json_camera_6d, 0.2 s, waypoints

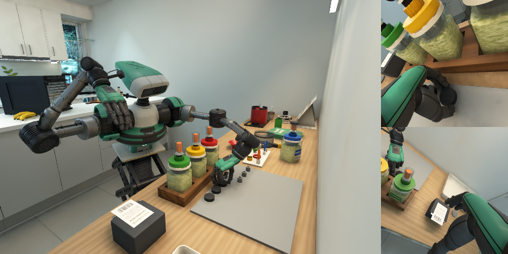R -257 -14 694, 1 97 26, 80 15 -58, 96, tips 15 -12 123, 21 106 124, 4 106 125, -13 107 122, -28 104 102. L 142 239 857, 1 96 27, 100 -2 5, 38, tips 15 -20 125, 24 -73 126, 6 -73 126, -10 -40 66, -21 -39 59. Base. Camera 491, -1 -96 -27
{"right": {"position": [-0.257, -0.014, 0.694], "rotation": [0.604, -0.213, 0.768, 0.797, 0.153, -0.584], "gripper": 0.096, "thumb": [0.015, -0.012, 0.123], "index": [0.021, 0.106, 0.124], "middle": [0.004, 0.106, 0.125], "ring": [-0.013, 0.107, 0.122], "little": [-0.028, 0.104, 0.102]}, "left": {"position": [0.142, 0.239, 0.857], "rotation": [-0.052, -0.269, 0.962, 0.999, -0.024, 0.048], "gripper": 0.038, "thumb": [0.015, -0.020, 0.125], "index": [0.024, -0.073, 0.126], "middle": [0.006, -0.073, 0.126], "ring": [-0.010, -0.040, 0.066], "little": [-0.021, -0.039, 0.059]}, "base": [0.000, 0.000, 0.000]}

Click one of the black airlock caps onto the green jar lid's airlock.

{"right": {"position": [-0.257, -0.014, 0.694], "rotation": [0.604, -0.213, 0.768, 0.797, 0.153, -0.584], "gripper": 0.096, "thumb": [0.015, -0.012, 0.123], "index": [0.021, 0.106, 0.124], "middle": [0.004, 0.106, 0.125], "ring": [-0.013, 0.107, 0.122], "little": [-0.028, 0.104, 0.102]}, "left": {"position": [0.142, 0.237, 0.856], "rotation": [-0.052, -0.269, 0.962, 0.999, -0.024, 0.048], "gripper": 0.020, "thumb": [0.016, -0.036, 0.121], "index": [0.023, -0.066, 0.124], "middle": [0.006, -0.066, 0.123], "ring": [-0.010, -0.040, 0.063], "little": [-0.020, -0.039, 0.056]}, "base": [0.000, 0.000, 0.000]}
